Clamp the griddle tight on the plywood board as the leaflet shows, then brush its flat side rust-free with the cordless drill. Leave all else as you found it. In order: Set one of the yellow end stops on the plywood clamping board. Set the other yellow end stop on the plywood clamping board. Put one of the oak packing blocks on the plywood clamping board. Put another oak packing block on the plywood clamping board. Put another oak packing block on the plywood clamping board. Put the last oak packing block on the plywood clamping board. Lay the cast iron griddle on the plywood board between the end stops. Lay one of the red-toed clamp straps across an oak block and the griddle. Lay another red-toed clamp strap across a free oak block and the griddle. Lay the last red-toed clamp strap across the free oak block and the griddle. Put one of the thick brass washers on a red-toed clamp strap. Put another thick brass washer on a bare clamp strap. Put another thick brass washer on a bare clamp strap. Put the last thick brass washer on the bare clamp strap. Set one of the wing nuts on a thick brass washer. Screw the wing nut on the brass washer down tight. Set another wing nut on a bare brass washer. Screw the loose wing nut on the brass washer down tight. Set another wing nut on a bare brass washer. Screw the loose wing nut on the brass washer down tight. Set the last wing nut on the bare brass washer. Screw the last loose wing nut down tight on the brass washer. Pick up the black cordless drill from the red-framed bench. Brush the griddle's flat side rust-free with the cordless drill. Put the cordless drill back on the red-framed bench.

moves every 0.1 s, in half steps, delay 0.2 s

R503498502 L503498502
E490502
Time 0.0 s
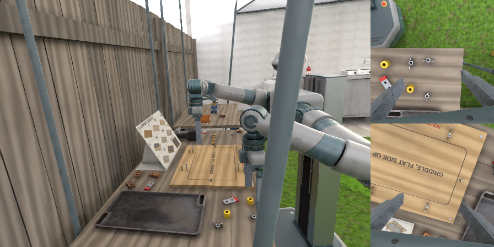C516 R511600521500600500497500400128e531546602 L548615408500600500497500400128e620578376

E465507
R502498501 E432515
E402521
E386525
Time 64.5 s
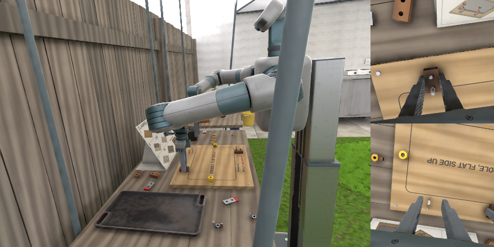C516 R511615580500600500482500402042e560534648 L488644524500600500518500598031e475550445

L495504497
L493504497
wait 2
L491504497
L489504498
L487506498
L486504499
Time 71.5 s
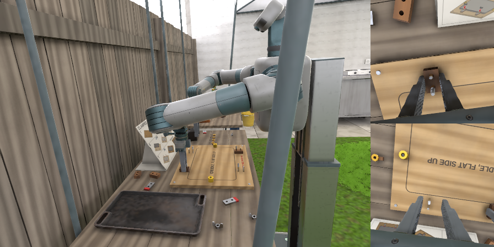C516 R511615580500600500482500402042e560534648 L489644524501600499517501599031e475551445

L497506492
L495506493
hold
L493504495
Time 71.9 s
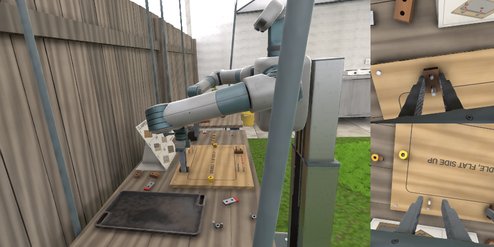C516 R511615580500600500482500402042e560534648 L488644524501600500517500599031e475551444

hold
L493506495
L493506493498502500500
L491506494
L491504495498500500500
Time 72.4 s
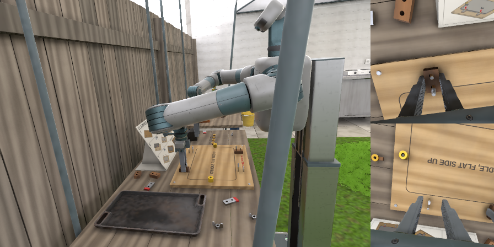C516 R511615580500600500482500402042e560534648 L488644524502600499517500599031e475551444

L491504497498496502500
L495506497
L498504498
L502504498
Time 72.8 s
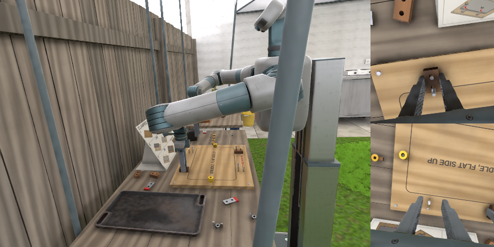C516 R511615580500600500482500402042e560534648 L488644524502600499517500599031e475551444

L504504497500500502500
L506504499500502502500
L508504499500504502500
L508504499500506502500
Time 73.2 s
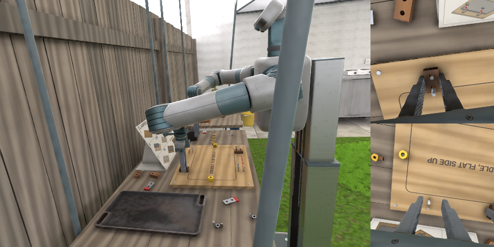C516 R511615580500600500482500402042e560534648 L488644524502600499516501599031e475551444

L508504499500504500500
L506504497500500500500
L502504498
L502506498500500500500
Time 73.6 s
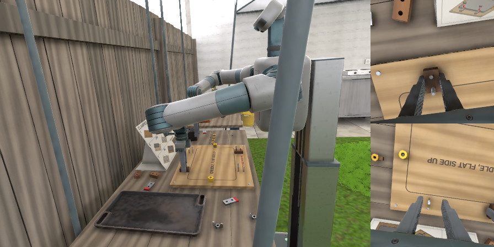C516 R511615580500600500482500402042e560534648 L489644524501600499519501598031e475551445

L501504496500504500500
L502504498500506500500
L501506496
L499504496500498502500
L499506494500494502500
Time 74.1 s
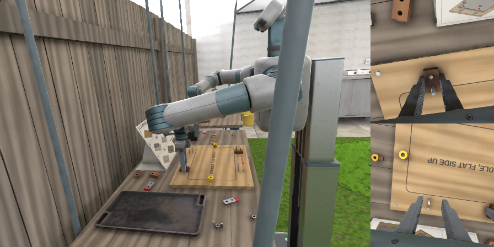C516 R511615580500600500482500402042e560534648 L489644524502600499520501598031e475551445

hold
L497504494500502500500
L497504494500506500500
hold
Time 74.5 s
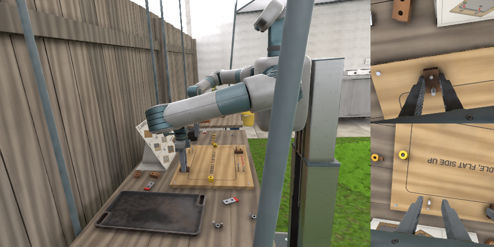C516 R511615580500600500482500402042e560534648 L489644524502600499518500598031e475551444

hold
hold
hold
L502498498500500500500
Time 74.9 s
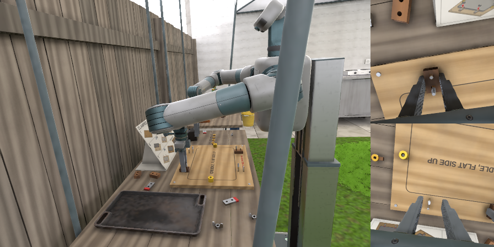C516 R511615580500600500482500402042e560534648 L489644524502600499520500598031e475551444

hold
hold
hold
hold
hold
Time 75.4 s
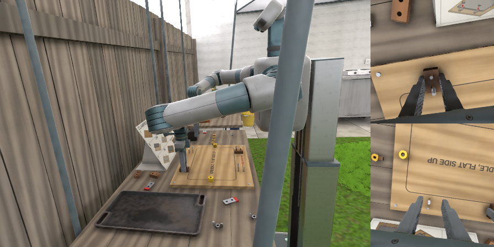C516 R511615580500600500482500402042e560534648 L489644524502600499520500598031e475551444

hold
hold
L502498498500500500511
hold
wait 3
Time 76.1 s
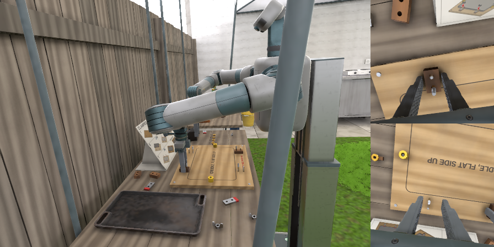C516 R511615580500600500482500402042e560534648 L488644524502600499520500598042e475551444

hold
L502494498
L499476496500498502500
L497450494500496502500
L486422490500488500500
L473406483501474496526
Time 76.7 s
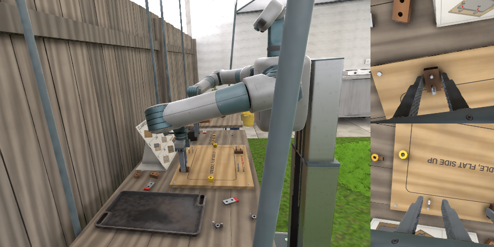C516 R511615580500600500482500402042e560534648 L488642524501600499520500598042e475549444

L442418470502448489500
L411442455505422483500
L387468449507402481500e497498417
L375484449509392480500e500506423
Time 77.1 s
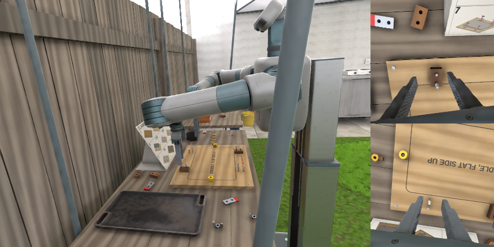C516 R511615580500600500482500402042e560534648 L481629520505600501497499600068e473543436

L369492462511388480500
L367494481513388481500
L365496504516388485500
L361496521518388487500
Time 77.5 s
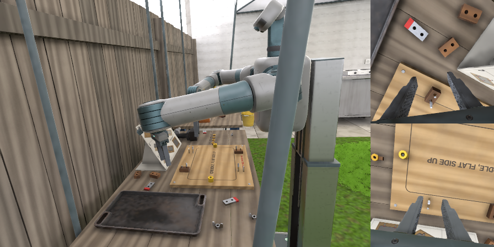C516 R511615580500600500482500402042e560534648 L463627514513599510447498585068e473543427

L359498539521388490500e502522522
L359500552521390492500e503520538
L373518553519402495500e503528552
L395538547518418497500e506538554
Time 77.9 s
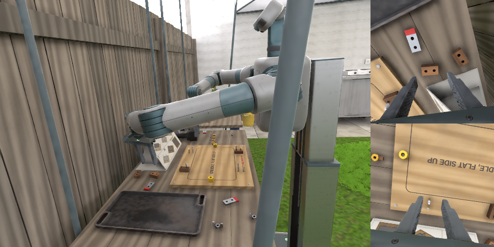C516 R511615580500600500482500402042e560534648 L441627518509596527408498538068e474548425

L429554533512444498500
L457558520506466501500
L481544509
L494526503
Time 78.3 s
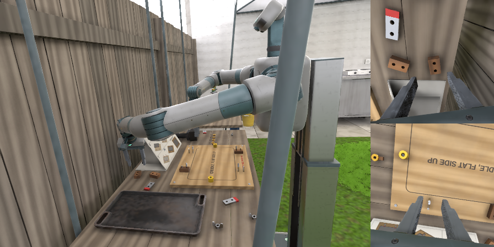C516 R511615580500600500482500402042e560534648 L425633525499593536400500496068e475552432

hold
hold
hold
hold
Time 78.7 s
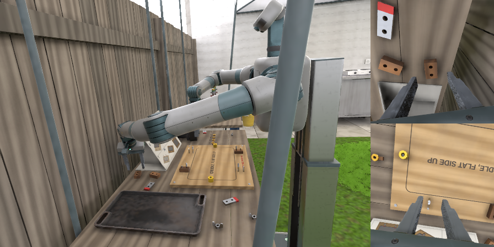C516 R511615580500600500482500402042e560534648 L423638526497593537400500492068e476556435

L502510500502502500482
L502524502502504500500
L504536501502506500500
L502540502502508500500
L504542501502508500500
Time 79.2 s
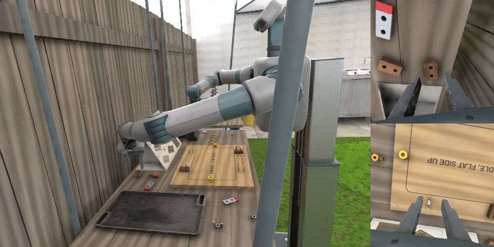C516 R511615580500600500482500402042e560534648 L423639526497593537400500493050e476557435

L502538502502508500500
L504526501
L504514499
hold
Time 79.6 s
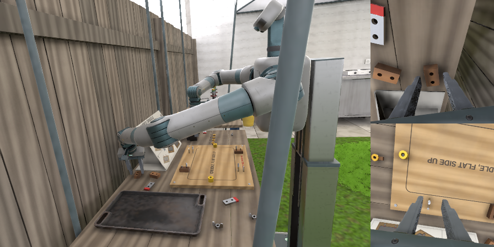C516 R511615580500600500482500402042e560534648 L423646527499593538400500497050e477561438

L502500498500500502475
hold
hold
hold
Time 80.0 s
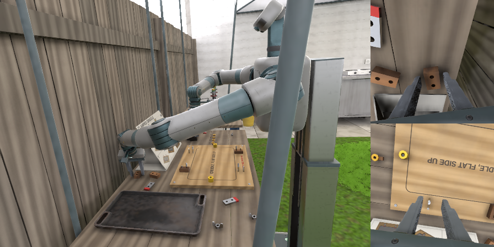C516 R511615580500600500482500402042e560534648 L423648527500592538400500498041e478563439

hold
L502498498500500500492
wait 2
L502472498
L504442497e487466494
L506408497500502500500e483448483
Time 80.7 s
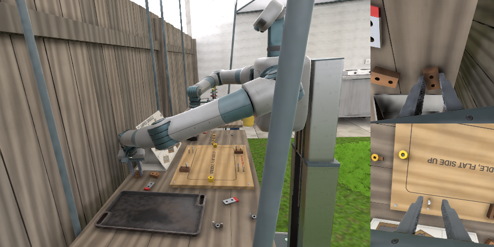C516 R511615580500600500482500402042e560534648 L423648527499592538400500498031e478563439

L520392496500506500500e481438473
L554394494500518500500
L590408490500532500500
L629440485500546498500
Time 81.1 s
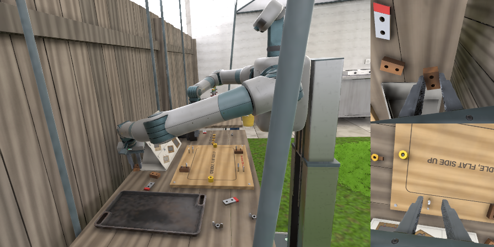C516 R511615580500600500482500402042e560534648 L426633527500592538400499501031e475554433

L655466482500556498500e500488443
L673486481500562498500e503500451
L679494480500564498500e505504459
L681498480500564498500e505506469
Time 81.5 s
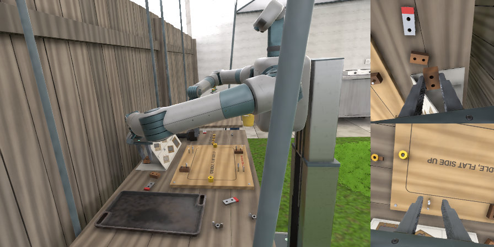C516 R511615580500600500482500402042e560534648 L444626525508593537403499523031e474550425

L683500478500564498500e504510479
L683500478500566498500e503508491
L681500476500566498500e502510502
L681500476500566498500e500510514
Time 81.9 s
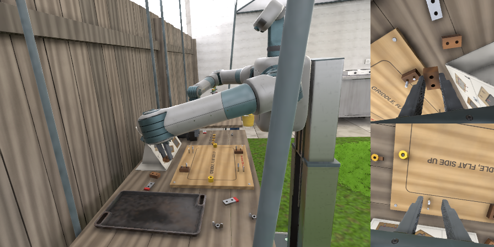C516 R511615580500600500482500402042e560534648 L471625523519593532416499555031e475550419

L681500478500566498500e500512524
L681500478500566498500e498512537
L679500476500566498500e499512549
L679500476500566498500
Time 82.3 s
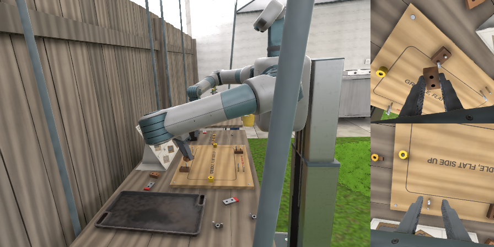C516 R511615580500600500482500402042e560534648 L499625519529593523440499580031e475551419

L676500475500564498500
L676500475498564498500
L674500475500564498500
L672498475500564500500
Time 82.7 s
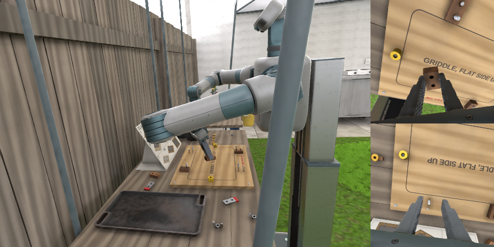C516 R511615580500600500482500402042e560534648 L531625515536593509476500597031e475554431

L664502477500560500500
L632514478500548500500e523524606
L593528484500534498500
L551526489500520498500
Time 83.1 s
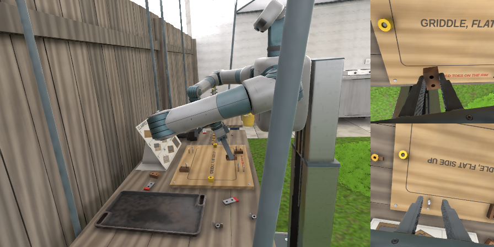C516 R511615580500600500482500402042e560534648 L554626512537593498506500600031e477557445

L525516493
hold
hold
hold
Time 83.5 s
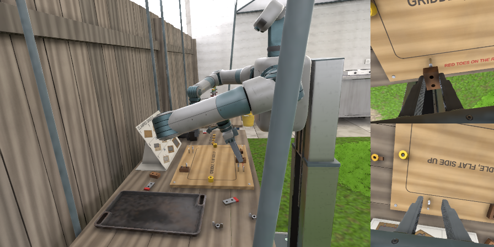C516 R511615580500600500482500402042e560534648 L562630511537593493517500598031e479561454

hold
hold
L502504498
L502508498
L502512498
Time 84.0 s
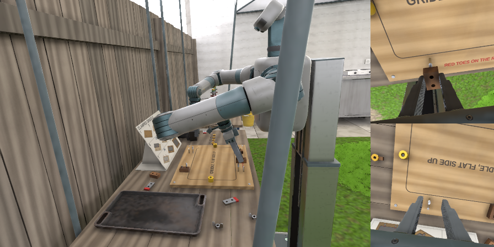C516 R511615580500600500482500402042e560534648 L563630511537593493518500598031e480561454

L502512498
L502512498
L502514498
L502514498
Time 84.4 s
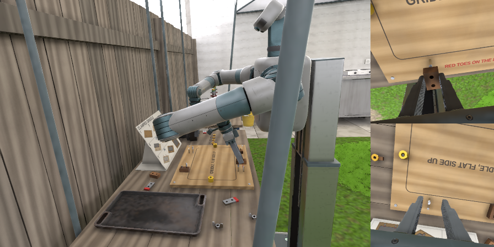C516 R511615580500600500482500402042e560534648 L563632511537593493518500598031e480562454

L502516500
L502514500
L502512498
L502512498
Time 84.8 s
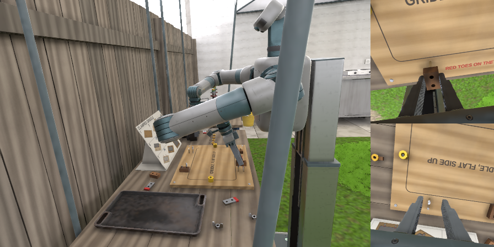C516 R511615580500600500482500402042e560534648 L563634511537593493518500598031e480563454

L502512498
L502514498
L502514498
L502514498
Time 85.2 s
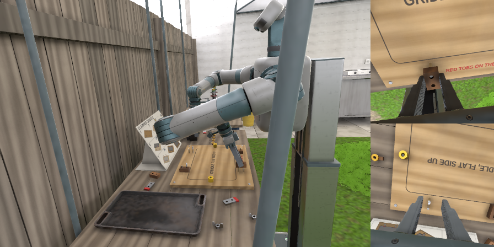C516 R511615580500600500482500402042e560534648 L563636511537593493518500598031e481565454

L502514498
L502514498
L502514498
L502512498
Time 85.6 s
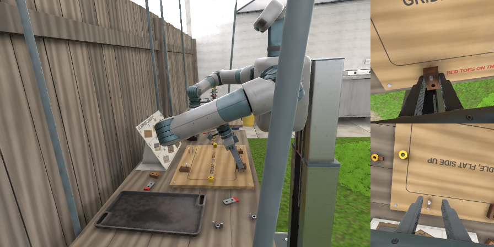C516 R511615580500600500482500402042e560534648 L563639511537593493518500598031e481566453

L502512498
L502512498
L502514498
L502514498
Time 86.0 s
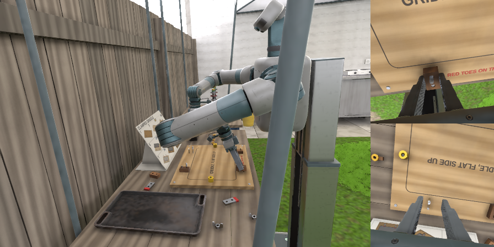C516 R511615580500600500482500402042e560534648 L563641511537593493518500598031e482568453

L502512498
L502508498
hold
L502502500
